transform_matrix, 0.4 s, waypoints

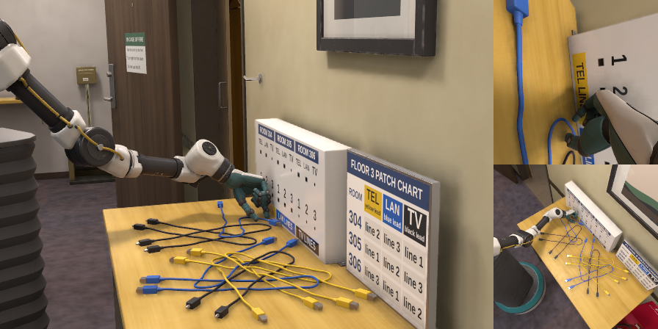R 615 -412 14, -3 -62 -79, 100 -4 0, 12, tips 15 28 124, 15 66 126, 6 43 74, -10 40 66, -21 39 59. Base. Camera -635 -1648 496, 68 70 -19, 71 -70 -2
matrix: 0.036 0.999 -0.028 0.615 0.786 -0.045 -0.616 -0.412 -0.617 0.000 -0.787 0.014; gripper: 0.012; thumb: 0.015 0.028 0.124; index: 0.015 0.066 0.126; middle: 0.006 0.043 0.074; ring: -0.010 0.040 0.066; little: -0.021 0.039 0.059
base: 0.000 0.000 0.000

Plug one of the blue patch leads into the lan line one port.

matrix: 0.034 0.999 -0.030 0.614 0.787 -0.045 -0.615 -0.412 -0.616 -0.003 -0.788 0.012; gripper: 0.002; thumb: 0.015 0.035 0.124; index: 0.016 0.057 0.126; ring: -0.010 0.040 0.067
